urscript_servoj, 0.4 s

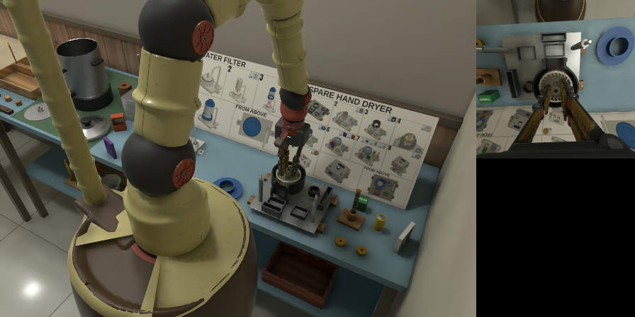R joints -5 21 46 93 0 19 -7, 518 42 111, 1 0 -100, -21 98 0, 19. Torso joints 426. Base. Camera -252 -451 969, 55 50 -67, 66 -75 -2
servoj([-0.0831, 0.3702, 0.7988, 1.6267, 0.0029, 0.3313, -0.1301])
rq_move(218)
set_torso([0.426])
set_base([0.000, 0.000, 0.0000])

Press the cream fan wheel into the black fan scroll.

servoj([-0.0854, 0.4044, 0.8078, 1.6038, -0.0097, 0.3122, -0.1145])
rq_move(237)
set_base([0.000, 0.000, 0.0001])
